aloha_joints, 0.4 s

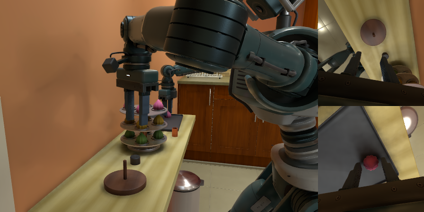R joints 91 69 -101 95 -90 81 -140, 450 -396 891, -1 0 -100, -24 -97 0, 46. L joints 111 60 -98 118 -77 93 -66, 389 241 1030, 2 -1 -100, 83 -56 2, 46. Torso joints 378. Base. Camera 188 800 1188, 24 -95 -21, -97 -25 1
[1.932, 1.044, -1.705, 2.066, -1.336, 1.628, -1.153, 0.42, 1.594, 1.201, -1.769, 1.666, -1.568, 1.406, -2.435, 0.42, 0.378, 0.000, 0.000, 0.000]

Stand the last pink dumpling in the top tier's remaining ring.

[1.932, 1.044, -1.705, 2.066, -1.336, 1.628, -1.154, 0.42, 1.583, 1.199, -1.771, 1.662, -1.573, 1.392, -2.441, 0.42, 0.378, 0.000, 0.000, 0.000]
